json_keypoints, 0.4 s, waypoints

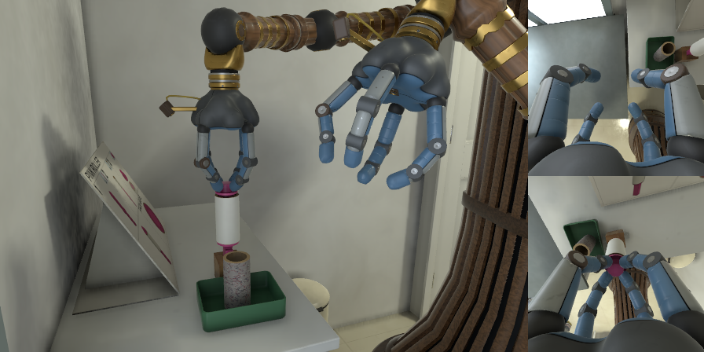R 744 258 223, 1 0 -100, -64 -77 0, 25, tips 0 -22 178, 22 0 178, 0 22 178, -23 0 178. L 544 481 301, 43 22 -88, 78 -57 24, 78, tips 0 49 179, 48 0 179, 0 -49 178, -49 0 179. Camera 698 944 394, -4 -97 -23, -100 4 0
{"right": {"points": [743.5, 258.9, 342.6, 758.6, 275.6, 222.6, 730.1, 241.2, 222.6], "thumb": [0.0, -22.4, 178.0], "index": [21.6, 0.1, 177.8], "middle": [0.0, 21.9, 178.1], "ring": [-22.6, -0.4, 177.9]}, "left": {"points": [492.3, 455.0, 406.0, 582.4, 453.3, 312.8, 505.5, 509.4, 289.1], "thumb": [0.0, 48.8, 178.9], "index": [48.4, -0.5, 178.6], "middle": [0.3, -48.9, 178.5], "ring": [-48.6, -0.1, 179.0]}}

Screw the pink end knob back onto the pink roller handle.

{"right": {"points": [743.4, 258.5, 343.1, 755.6, 266.6, 223.2, 732.5, 250.2, 223.1], "thumb": [0.0, -8.9, 170.3], "index": [2.2, 0.1, 166.9], "middle": [0.0, 1.4, 166.5], "ring": [-3.7, -0.4, 166.9]}, "left": {"points": [492.2, 455.0, 406.0, 582.4, 453.3, 312.8, 505.4, 509.5, 289.1], "thumb": [0.0, 48.9, 178.9], "index": [49.1, -0.5, 178.6], "middle": [0.3, -49.1, 178.4], "ring": [-48.7, -0.2, 179.0]}}
